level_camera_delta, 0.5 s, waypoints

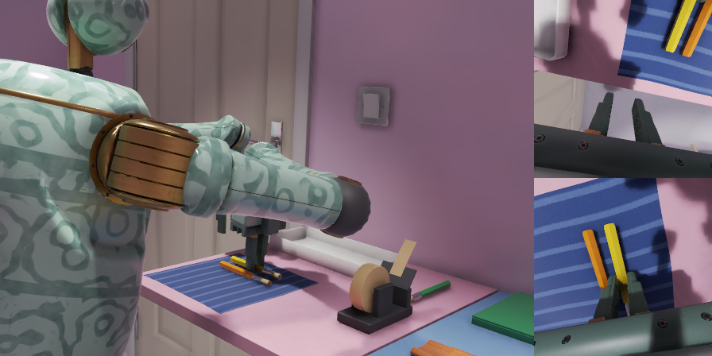R -12 390 1188, -7 99 8, 75 0 66, 14. L -77 353 1335, 0 100 0, -73 0 -68, 28. Base. Camera 414, 1 18 98, 100 -3 0

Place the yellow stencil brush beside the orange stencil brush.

R501506500500499500515 L500500500 B500500500
